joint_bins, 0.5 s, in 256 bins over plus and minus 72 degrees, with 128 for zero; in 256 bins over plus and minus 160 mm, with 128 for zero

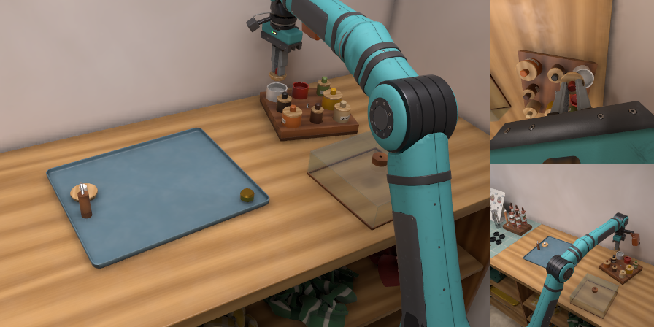R joints -12 26 64 0 90 73, 894 174 135, 0 1 -100, 88 48 0, 14. Base. Camera -353 460 748, 80 -13 -59, -13 -99 4

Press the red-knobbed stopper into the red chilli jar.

134 132 123 127 129 125 0 128 128 128
